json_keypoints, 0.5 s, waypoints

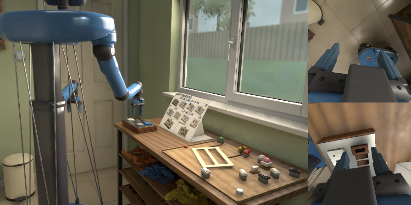R 640 -170 85, 0 0 -100, 78 -63 0, 55. L 535 350 76, 0 0 -100, 0 -100 0, 94. Base. Camera -1141 -968 548, 92 34 -18, 35 -94 2
{"right": {"points": [640.5, -169.5, 204.6, 610.8, -146.1, 84.7, 669.3, -193.3, 84.6]}, "left": {"points": [535.6, 350.0, 196.2, 535.5, 293.0, 76.2, 535.5, 407.0, 76.2]}, "base": [0.0, 0.0, 0.000]}

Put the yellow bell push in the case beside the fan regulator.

{"right": {"points": [640.8, -169.4, 226.9, 610.9, -146.1, 107.0, 669.4, -193.2, 106.8]}, "left": {"points": [535.3, 350.0, 196.4, 535.2, 293.0, 76.4, 535.2, 407.0, 76.4]}, "base": [0.0, 0.1, 0.000]}
